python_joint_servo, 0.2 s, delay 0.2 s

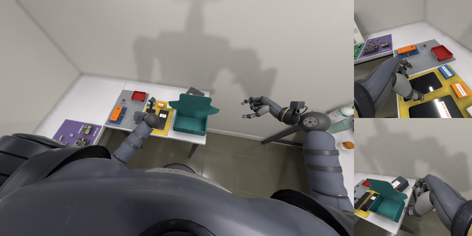R joints -3 42 5 115 74 -61 24, 472 -239 289, -2 71 -70, 100 3 0, 38, tips 15 9 124, 16 81 125, 6 44 75, -10 40 66, -21 39 60. L joints -8 15 -20 107 -34 -89 125, 432 296 92, 47 3 -88, 6 -100 0, 59, tips 15 4 125, 16 -97 126, 6 -44 74, -10 -40 66, -21 -39 60. Torso joints 878. Base. Head 12 62. Camera 113 13 767, 45 10 -89, 21 -98 0
right.servo_j([-0.051, 0.729, 0.087, 2.003, 1.300, -1.058, 0.424])
right.gripper.move(0.038)
right.move_thumb(0.015, 0.009, 0.124)
right.move_index(0.016, 0.081, 0.125)
right.move_middle(0.006, 0.044, 0.075)
right.move_ring(-0.010, 0.040, 0.066)
right.move_little(-0.021, 0.039, 0.060)
left.servo_j([-0.134, 0.259, -0.347, 1.860, -0.587, -1.550, 2.174])
left.gripper.move(0.059)
left.move_thumb(0.015, 0.004, 0.125)
left.move_index(0.016, -0.097, 0.126)
left.move_middle(0.006, -0.044, 0.074)
left.move_ring(-0.010, -0.040, 0.066)
left.move_little(-0.021, -0.039, 0.060)
torso.move(0.878)
base.move(0.000, 0.000, 0.000)
head.move(0.214, 1.089)

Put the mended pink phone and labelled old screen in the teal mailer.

right.servo_j([-0.049, 0.729, 0.086, 2.001, 1.300, -1.059, 0.423])
right.gripper.move(0.020)
right.move_thumb(0.015, 0.022, 0.124)
right.move_index(0.016, 0.071, 0.125)
right.move_middle(0.006, 0.043, 0.075)
right.move_ring(-0.010, 0.040, 0.067)
left.servo_j([-0.129, 0.252, -0.350, 1.837, -0.592, -1.537, 2.183])
left.gripper.move(0.061)
left.move_thumb(0.015, 0.005, 0.124)
left.move_index(0.016, -0.098, 0.125)
left.move_ring(-0.010, -0.040, 0.065)
